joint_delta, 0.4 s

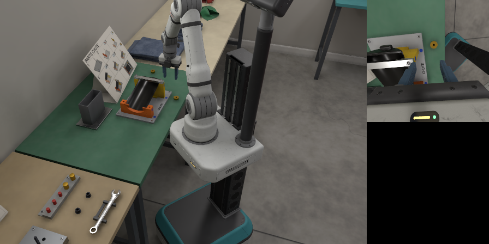R joints 103 22 121 0 38 38, -36 -428 164, 0 0 -100, -64 77 0, 53. Torso joints 577. Base. Camera 688 864 1134, -40 -64 -66, -85 53 0

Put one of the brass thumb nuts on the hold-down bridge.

R534552525503424049500 B500500500
